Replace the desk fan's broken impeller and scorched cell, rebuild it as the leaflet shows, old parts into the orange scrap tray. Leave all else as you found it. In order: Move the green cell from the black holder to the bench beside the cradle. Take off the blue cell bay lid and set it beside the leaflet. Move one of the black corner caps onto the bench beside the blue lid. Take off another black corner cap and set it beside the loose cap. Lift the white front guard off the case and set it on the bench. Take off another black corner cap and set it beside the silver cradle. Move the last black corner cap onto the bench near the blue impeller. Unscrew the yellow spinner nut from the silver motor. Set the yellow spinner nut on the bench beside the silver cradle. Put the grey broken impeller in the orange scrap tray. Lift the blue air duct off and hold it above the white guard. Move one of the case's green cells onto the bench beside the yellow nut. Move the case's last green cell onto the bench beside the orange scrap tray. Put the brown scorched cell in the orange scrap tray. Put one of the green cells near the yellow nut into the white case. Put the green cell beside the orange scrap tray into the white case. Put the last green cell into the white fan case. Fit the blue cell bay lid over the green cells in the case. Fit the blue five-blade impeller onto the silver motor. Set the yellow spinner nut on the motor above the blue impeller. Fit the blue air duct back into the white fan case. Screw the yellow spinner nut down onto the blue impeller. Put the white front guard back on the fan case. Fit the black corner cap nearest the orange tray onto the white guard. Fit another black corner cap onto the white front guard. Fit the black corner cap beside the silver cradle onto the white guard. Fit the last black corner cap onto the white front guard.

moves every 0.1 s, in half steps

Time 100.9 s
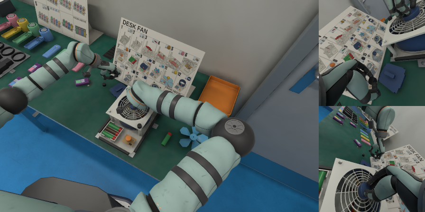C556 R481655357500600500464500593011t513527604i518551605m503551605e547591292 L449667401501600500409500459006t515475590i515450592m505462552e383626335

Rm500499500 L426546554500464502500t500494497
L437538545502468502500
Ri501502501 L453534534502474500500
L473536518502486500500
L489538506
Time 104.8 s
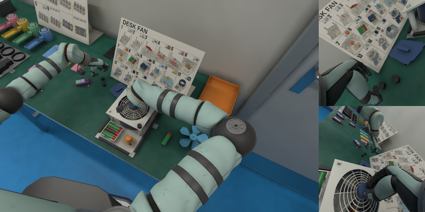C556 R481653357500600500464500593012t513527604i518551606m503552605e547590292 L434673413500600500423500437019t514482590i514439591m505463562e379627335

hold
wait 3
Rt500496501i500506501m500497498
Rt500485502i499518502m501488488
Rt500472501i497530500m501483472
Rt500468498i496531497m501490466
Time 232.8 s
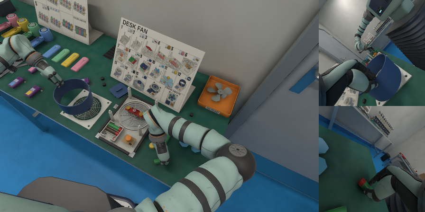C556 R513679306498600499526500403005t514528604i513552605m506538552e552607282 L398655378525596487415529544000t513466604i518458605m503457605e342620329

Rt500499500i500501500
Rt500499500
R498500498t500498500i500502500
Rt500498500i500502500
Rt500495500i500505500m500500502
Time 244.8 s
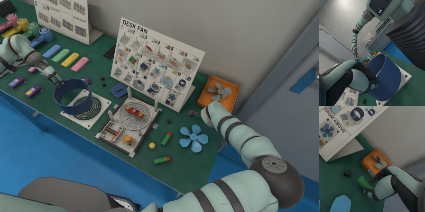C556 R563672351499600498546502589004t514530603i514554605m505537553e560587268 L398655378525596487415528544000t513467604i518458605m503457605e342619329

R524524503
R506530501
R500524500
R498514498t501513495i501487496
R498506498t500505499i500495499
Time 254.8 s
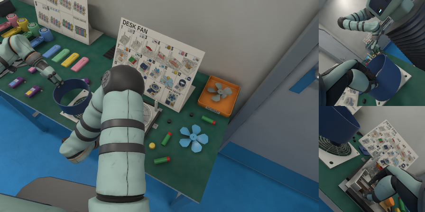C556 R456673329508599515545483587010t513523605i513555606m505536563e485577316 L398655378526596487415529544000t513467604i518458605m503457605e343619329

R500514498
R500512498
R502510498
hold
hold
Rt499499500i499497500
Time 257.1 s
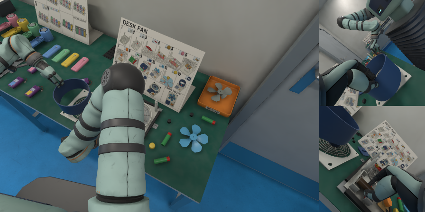C556 R456671329508599515546483587005t513527604i514552605m505537553e485575315 L398655378526596487415529544000t513467604i518458605m503457605e343619329

R500486498
hold
R502496498
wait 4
R512482502500502500500
R527464506498504500500
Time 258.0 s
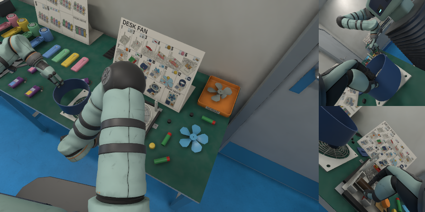C556 R456670329508599515546483587005t513527604i514552605m505537553e487573315 L398655378526596487415529544000t513467604i518458605m503457605e343619329

R553454514498506500500
R572448520498508500500
R579444524498510500500e591456471
R579448524498510500500
R579462524496510499500
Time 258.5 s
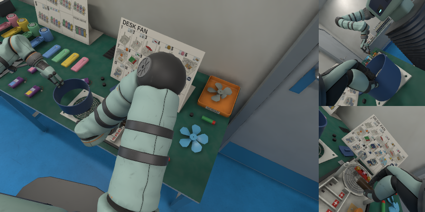C556 R475656335509599512552485584005t513527604i514552605m505537553e508560307 L398655378526596487415529544000t513467604i518458605m503457605e343619329

R579478526496510499500
R585494526498510500500
R595506528498512502500
R599510530496512501500t503516495m500501499
R601512531496512499500
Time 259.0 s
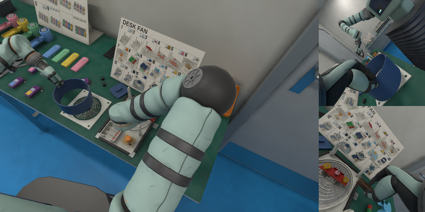C556 R499655343509599507561489579005t513527604i514552605m505537553e527560298 L398655378526596487415529544000t513467604i518458605m503457605e343619329

R599512530498512500500 Lt504463476i496534473m501518487
R599510530498512502500
R599512528498512502500
R597512530498512502500e539534479
R597512530498512500500e539538479
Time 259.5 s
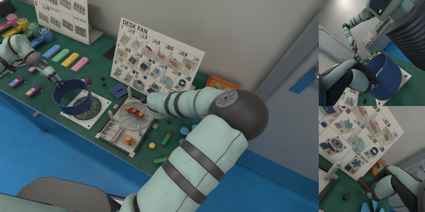C556 R527659352508600502570493571005t515527604i514552605m505538552e540566290 L398655378525596487415529544000t512467604i518459605m504457605e342619329

R599510530498512500500
R599510530498512500500
R597510530498512502500e516538500
R595510530498512502500e516546500 Le506500503
R597512530498512500500
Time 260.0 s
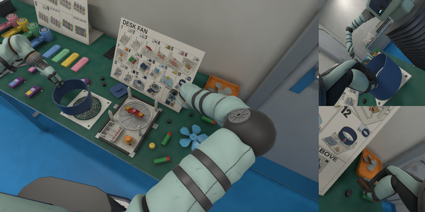C556 R554663360506600498578496563005t515527604i514552605m505538552e547575287 L398655378525596487415528544000t512467604i518459605m504457605e342620329

R596512532498512500500
R594510532498512500500
R592510531498512500500 Lt506463476
R589510529498510500500
R569508524500508500500
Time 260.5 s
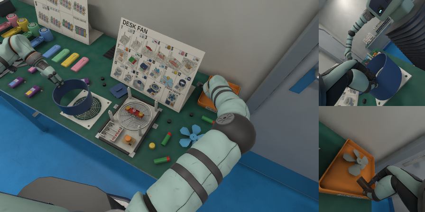C556 R579667368505600494584499555005t515527604i514552605m505538552e545589293 L398655378525596487415528544000t512467604i518459605m504457605e342620329

R544504516500506500500
R519500507
hold
hold
hold
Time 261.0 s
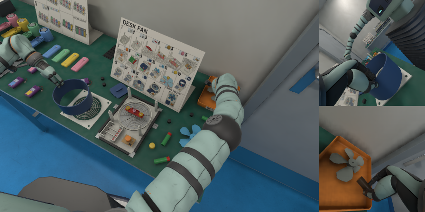C556 R588668371505600493586500552005t515527604i514552605m505538552e542596296 L398655378525596487415528544000t512467604i518459605m504457605e342620329

hold
hold
Rt500515494
hold
hold
hold
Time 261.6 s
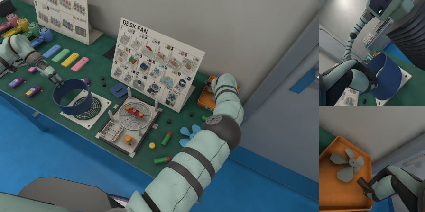C556 R588668371505600493586499552005t514527604i514552605m505538552e542596296 L398655378525596487415528544000t512467604i518459605m504457605e342620329

hold
R495496495
hold
R497494495
hold
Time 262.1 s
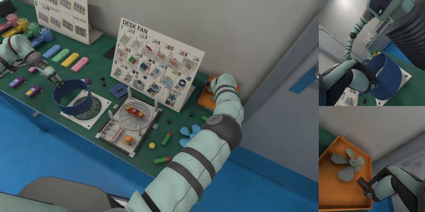C556 R587668371505600493586499552005t514527604i514552605m505538552e542595296 L398655378525596487415528544000t512467604i518459605m504457605e342620329

hold
R503514496
R508530499500502500500
R506536499
R500532498
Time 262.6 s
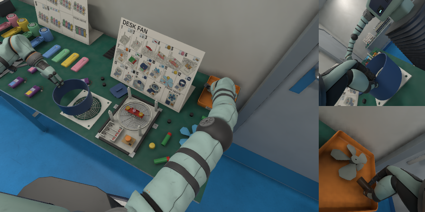C556 R589675371504600493586500551005t514527604i514552605m505538552e540602297 L398655378525596487415528544000t512467604i518459605m504457605e342620329

R499522496
R497512495t500512496i501489496
Rt500504499i500496499
Rt500499500i500501500 Lt507463476
Rt500499500
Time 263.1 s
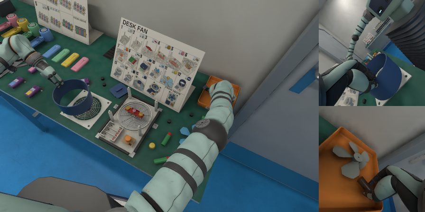C556 R589678371505600493586500551007t514526604i513553606m505538552e538606298 L398655378525596487415529544000t512467604i518459605m504457605e342620329

Rt500498500i500501500
Rt500498500i500502500
Rt500497500i500503500
Rt501497500
Rt500498500
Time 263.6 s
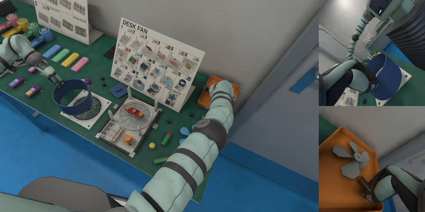C556 R589678371505600493586500551012t514523604i513556606m505538552e538606298 L398655378525596487415528544000t512467604i518459605m504457605e342620329

Ri500501500m500499504
Rt499499500m500498506
Rm500499507
Rm500500505
Rm500500502
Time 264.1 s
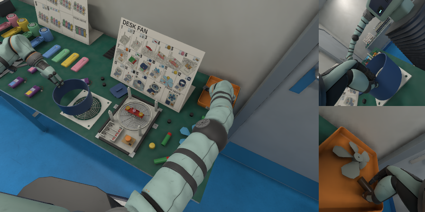C556 R589678371505600493586500551013t514522604i513557606m505536560e538606298 L398655378525596487415528544000t512467604i518459605m504457605e342620329

Rm500500502
R497492495m500500502
R497472495
R493454493t499498501i499501500
R480458483502508500500
R462474472502518500500i500501500m500500501
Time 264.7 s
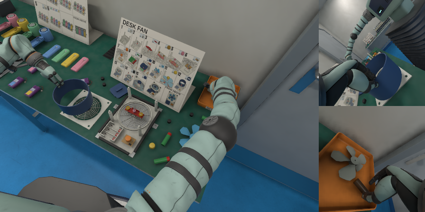C556 R588672371505600493586499550014t513520605i513558606m505536562e542597296 L398655378525596487415529544000t512467604i518459605m504457605e342620329

R437486459502528502500
R419494446502536502500
R410498439500540502500e501462494
R408498438500540502500e496472499
R408500440502542500500e489478506
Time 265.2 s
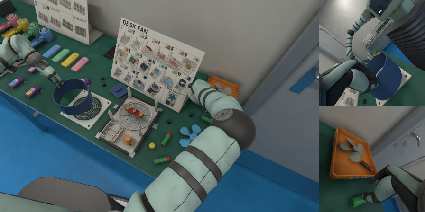C556 R565671357502600496598499519015t513519605i513558606m505536562e544583293 L398655378525596487415529544000t512467604i518459605m504457605e342620329

R406502440502542500500
R405502442500542502500
R405502442500542502500
R406502440500542500500
R408502440500542500500
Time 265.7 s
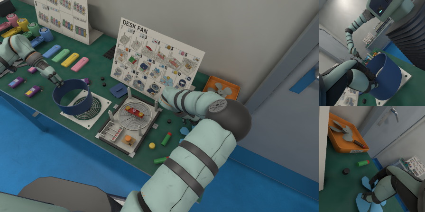C556 R540672342501600498598499480015t513519605i513558606m505536562e539579296 L398655378525596487415529544000t512467604i518459605m504457605e342620329

R408502440502542502500
R409504443502540502500
R426502453500532500500
R445502464500524500500
R471500480500514502500
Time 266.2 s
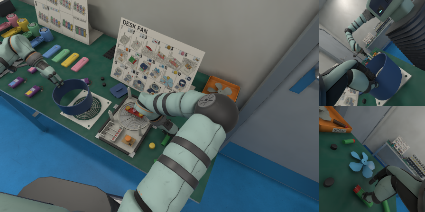C556 R520673330501600501588499452015t513519605i513558606m505536562e535581300 L398655378525596487415529544000t512467604i518459605m504457605e342620329

R491498493
hold
hold
hold
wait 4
R502500498
